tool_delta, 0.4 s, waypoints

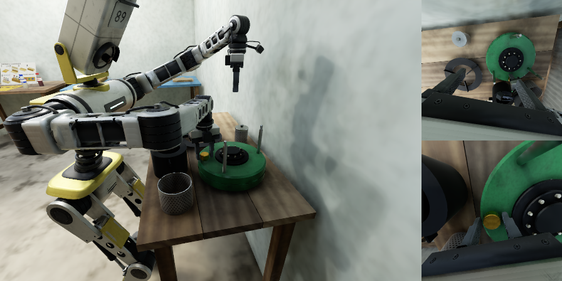R -27 400 654, 0 100 0, 93 0 36, 45. L 100 154 787, 0 100 0, -13 0 -99, 110. Base. Camera 1290, 0 45 89, 100 1 0

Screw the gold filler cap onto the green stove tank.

R500500500500501396500 L500500500 B500500500
